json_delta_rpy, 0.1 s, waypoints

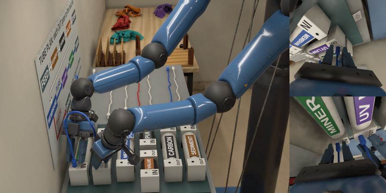R 751 -23 97, 36 36 -86, -71 71 0, 29. L 690 35 97, 13 -49 -86, 97 26 0, 29. Base. Camera 1047 934 848, -44 -76 -48, -85 52 -3

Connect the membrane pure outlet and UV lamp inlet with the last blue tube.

{"right": {"position": {"x": -5.1, "y": -4.1, "z": 2.4}, "rotation": {"roll": 0.0, "pitch": 0.1, "yaw": 0.5}}, "left": {"position": {"x": 0.1, "y": 4.4, "z": 2.3}, "rotation": {"roll": 0.1, "pitch": 0.0, "yaw": 0.2}}, "base": {"forward": -0.3, "left": 0.1, "turn_left": 0.0}}
